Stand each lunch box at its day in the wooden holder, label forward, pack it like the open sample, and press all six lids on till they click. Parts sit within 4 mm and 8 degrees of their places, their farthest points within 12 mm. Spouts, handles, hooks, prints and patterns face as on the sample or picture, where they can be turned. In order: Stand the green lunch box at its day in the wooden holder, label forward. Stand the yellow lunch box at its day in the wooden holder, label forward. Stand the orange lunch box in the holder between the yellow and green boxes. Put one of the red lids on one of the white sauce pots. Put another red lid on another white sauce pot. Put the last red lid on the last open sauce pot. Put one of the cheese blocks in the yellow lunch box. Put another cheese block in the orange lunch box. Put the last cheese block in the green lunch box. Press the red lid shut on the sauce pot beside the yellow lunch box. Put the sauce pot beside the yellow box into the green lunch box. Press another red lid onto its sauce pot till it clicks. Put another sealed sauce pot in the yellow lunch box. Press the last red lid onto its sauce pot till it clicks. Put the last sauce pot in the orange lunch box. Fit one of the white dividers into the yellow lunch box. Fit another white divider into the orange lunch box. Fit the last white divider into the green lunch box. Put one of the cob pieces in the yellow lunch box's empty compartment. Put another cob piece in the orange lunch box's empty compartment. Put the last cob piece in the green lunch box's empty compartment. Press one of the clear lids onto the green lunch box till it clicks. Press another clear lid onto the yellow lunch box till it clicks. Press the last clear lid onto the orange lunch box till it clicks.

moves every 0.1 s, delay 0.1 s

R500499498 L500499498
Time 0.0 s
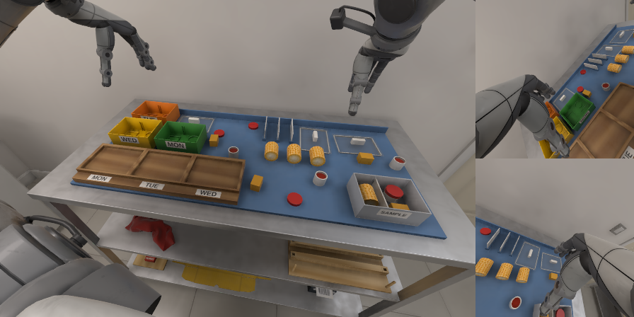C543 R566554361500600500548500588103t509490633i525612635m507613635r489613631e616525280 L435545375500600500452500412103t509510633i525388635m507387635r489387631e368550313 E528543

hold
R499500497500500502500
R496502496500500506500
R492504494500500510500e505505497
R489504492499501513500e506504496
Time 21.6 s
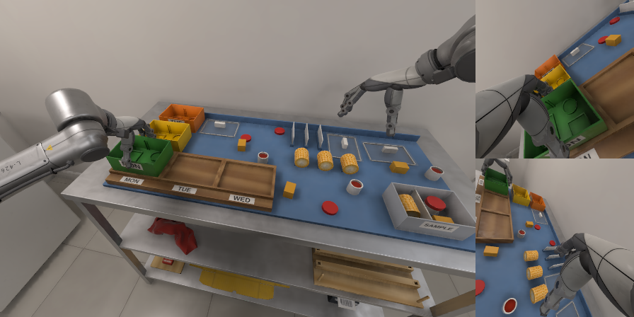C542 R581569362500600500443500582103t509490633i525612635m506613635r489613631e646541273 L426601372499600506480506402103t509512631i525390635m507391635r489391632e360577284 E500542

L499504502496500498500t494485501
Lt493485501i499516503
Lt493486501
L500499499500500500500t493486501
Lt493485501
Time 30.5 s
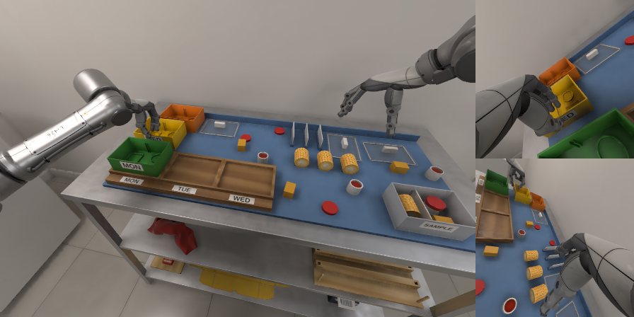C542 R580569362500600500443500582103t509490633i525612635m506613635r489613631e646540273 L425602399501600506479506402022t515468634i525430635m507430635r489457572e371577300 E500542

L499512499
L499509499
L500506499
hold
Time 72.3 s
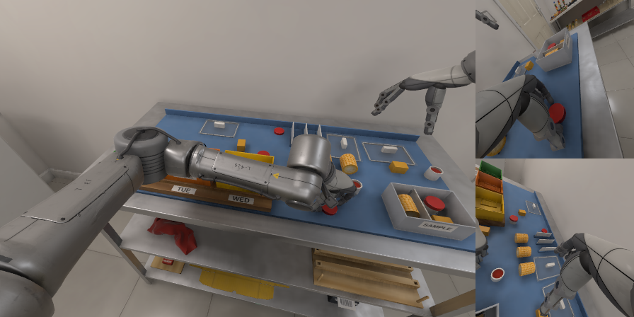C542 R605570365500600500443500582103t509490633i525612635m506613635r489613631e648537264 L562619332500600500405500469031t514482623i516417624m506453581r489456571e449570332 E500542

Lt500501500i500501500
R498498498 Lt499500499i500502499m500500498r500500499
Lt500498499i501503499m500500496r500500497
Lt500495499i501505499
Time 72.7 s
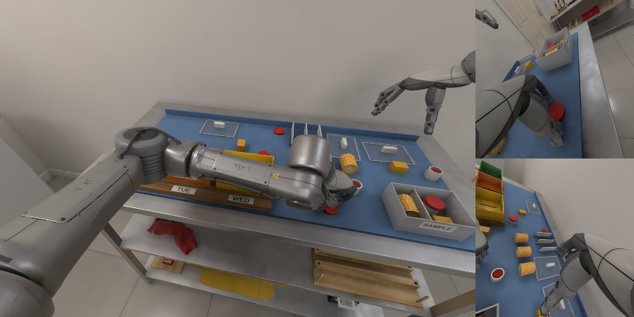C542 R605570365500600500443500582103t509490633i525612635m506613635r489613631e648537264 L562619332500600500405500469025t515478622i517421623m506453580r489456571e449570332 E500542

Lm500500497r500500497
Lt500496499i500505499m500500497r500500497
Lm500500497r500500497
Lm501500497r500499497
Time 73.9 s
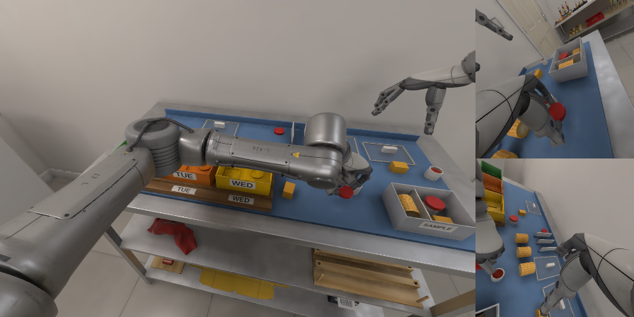C542 R605570364500600500443500582103t509490633i525612635m506613635r489613631e648537264 L574609340505600501405505469022t515476622i517423623m507452569r489455562e458564331 E500542

L519496514502500496500
L510505508
L503508503
L500504500
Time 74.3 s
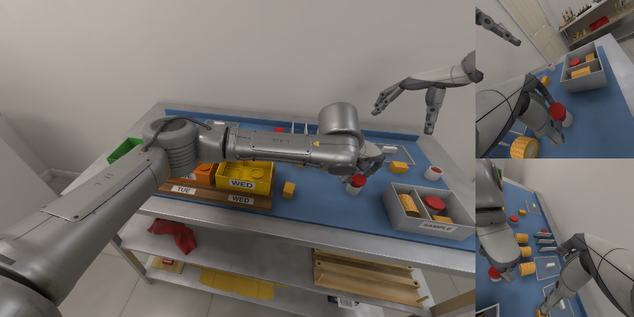C542 R605570364500600500443500582103t509490633i525612635m506613635r489613631e648537264 L583607347509600502405509469022t515476622i517423623m507452569r489455562e466563329 E500542

hold
Lt500495499
hold
hold
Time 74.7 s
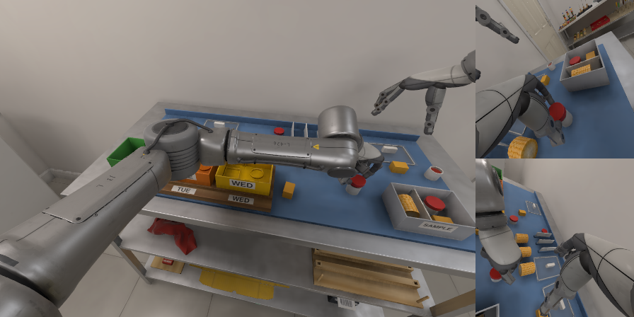C542 R605570364500600500443500582103t509490633i525612635m506613635r489613631e648537264 L584608347510599503405510469022t515476622i517423623m507452569r489455562e466564329 E500542

L498500499501500496500
L497500498502500493500
L496501498502500491500
L496501498502500490500
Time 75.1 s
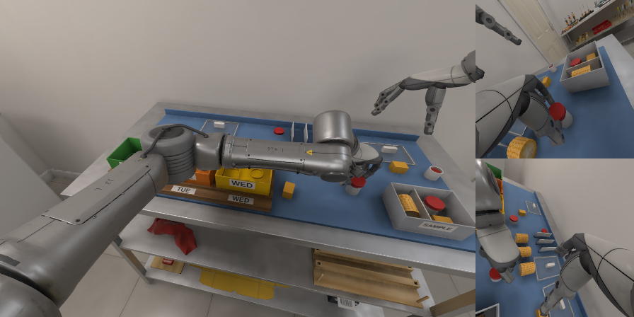C542 R605570364500600500443500582103t509490633i525612635m506613635r489613631e648537264 L583609347516599505406517469022t515476622i517423623m507452569r489455562e464568329 E500542

L497502498503500490500e487520498
L498502497503501492500
L498503498
L499503499500500498500
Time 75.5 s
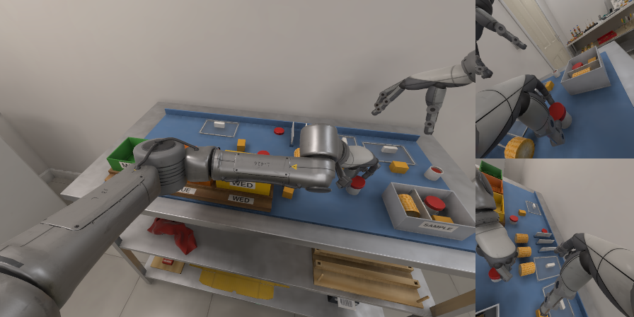C542 R605569364500600500443500582103t509490633i525612635m506613635r489613631e648537264 L583610347529596508409530471022t515476622i517423623m507452569r489455562e458576329 E500542

L502503501
L504502501499500501500
L504501501498500508500
L503501500496500514500
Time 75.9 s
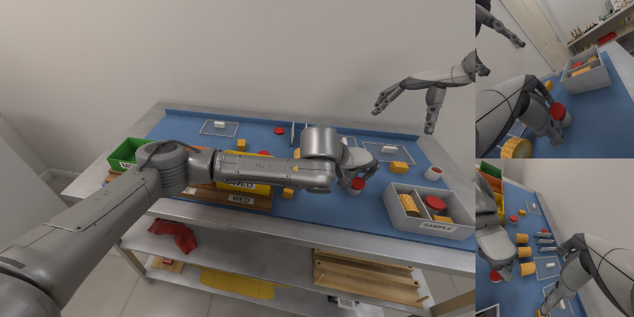C542 R605569364500600500443500582103t509490633i525612635m506613635r489613631e648537264 L584611347527596507409528470022t515476622i517423623m507452569r489455562e459577328 E500542

L502501499495500517500
L501501500495500517500
L500500499497500510500
L499499499499500503500
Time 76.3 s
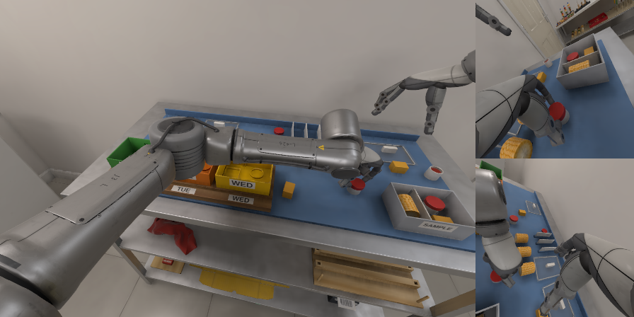C542 R605570364500600500443500582103t509490633i525612635m506613635r489613631e648537264 L585612347504600500405504469022t515476622i517423623m507452569r489455562e469563329 E500542

Lt500496500m500500501r500500501
Lt500496500
Lt500497500i501504500
Li501503500m500501502r500500502
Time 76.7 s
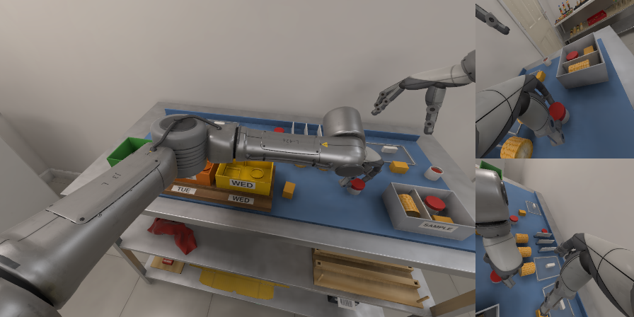C542 R605569364500600500443500582103t509490633i525612635m506613635r489613631e648537264 L585612347503600499405503469022t515476622i517423623m507452570r489455562e471562328 E500542

Lt500498499
Lm500501502r500501502
Lt500498500m500500501
Lt500499500i500501500m500500499r500500499
Lt500500501i500499500
Lt500501500
Lt500501500i500499500
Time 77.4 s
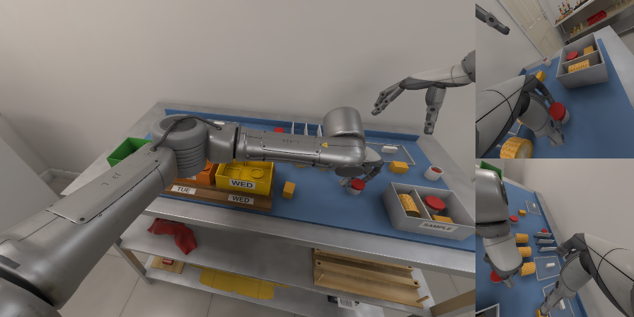C542 R605569364500600500443500582103t509490633i525612635m506613635r489613631e648537264 L585612347503600500405503469024t515477622i518421624m507453571r489455563e470562328 E500542

Lt500501500i500499500
Lt499503500i499497500
Lt499504500i499496500
Lm500500503r500501503
Li500499500m500500506r500501505
Lm500500506r500501506
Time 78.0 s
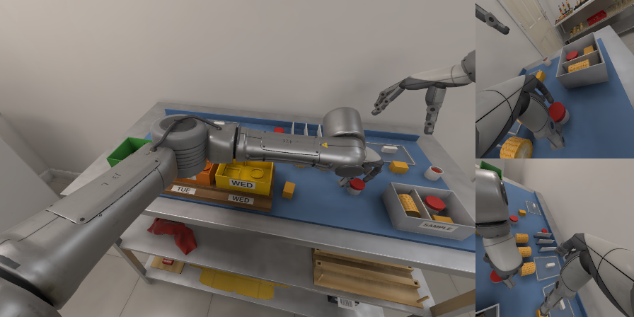C542 R605569364500600500443500582103t509490633i525612635m506613635r489613631e648537264 L585612347503600500405503469030t514481622i517417624m507453573r489456565e470562328 E500542

Lm500500505
Lr500500503
hold
Lm499500501
hold
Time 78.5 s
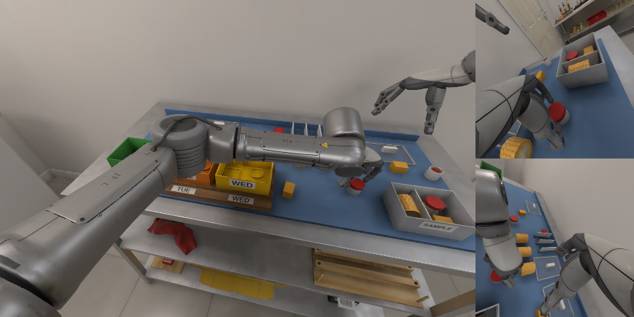C542 R605569364500600500443500582103t509490633i525612635m506613635r489613631e648537264 L585612347503600500405503469030t514481622i517417624m507453580r489456571e470562328 E500542

Ri499500500m500493500r500498500 Lm500500501
Ri496500500m499472494r499479500
Ri493500500m499447474r499445485
Ri493500500m500447452r500438458
Rm501469459r501460444
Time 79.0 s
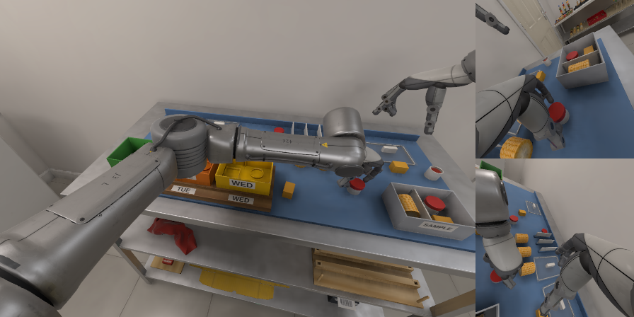C542 R605569364500600500443500582083t509490633i519612635m506566618r487569623e648537264 L585612347503600500405503469030t514481622i517417624m507453580r489456571e470562328 E500542

Rm501490478r502487459
Rm501498492
Rm500499494
hold
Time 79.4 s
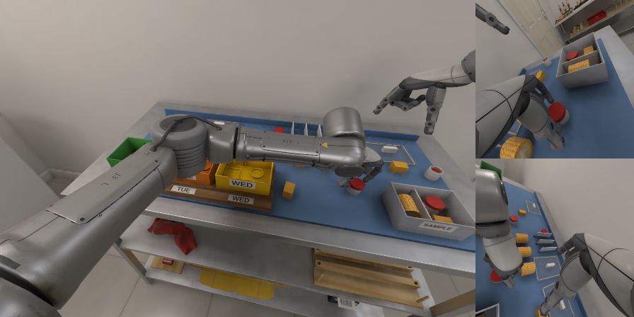C542 R605569364500600500443500582073t509490633i516612634m507547583r490543572e648537264 L585612347503600500405503469030t514481622i517417624m507453580r489456571e470562328 E500542

R498499500t501504501i500493502m500500498 L499497499
R493499505t501507501i500490502 L498490499
R486500511t502510501i500488501 L495483499500499500500
R478505518t502510500i500489500 L482481500500498500500
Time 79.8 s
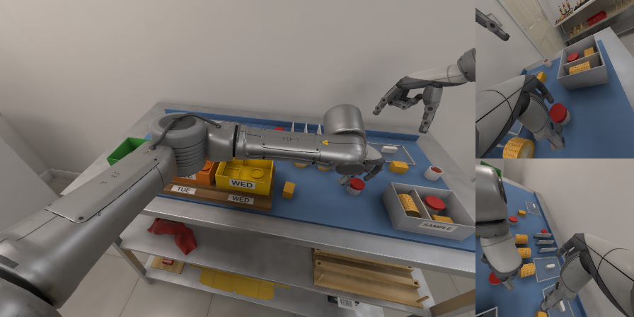C542 R603570366500600500443500582063t510496634i516603636m507547580r490543572e648538265 L584610347503600500405503469030t514481622i517417624m507453580r489456571e470561329 E500542

R471512524t502509500i500491497 L468482501500497500500
R465515529t502509497i500491494 L456485503500495500500e460493510
R463517532t502509494i500491491 L449487503499494501500
R463517532501501500500t503510491i500491491 L446488503499495501500
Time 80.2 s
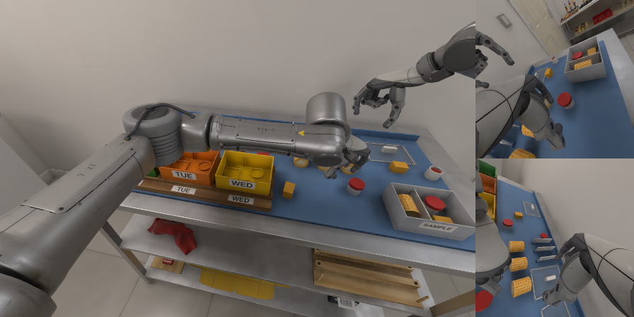C542 R590575378500600499443501582043t512509633i517589631m507547580r490543572e643546279 L570603348504600500407504464030t514481622i517417624m507453580r489456571e458558332 E500542

R463517531t503509491i500496495 L447488503499495501500
R463517532501501500500t501503495i500497497 L447488503499494501500
R463518532t501501497i500499499 L447487503500494501500
R463518532t500501499 L446487503500494501500e452490496
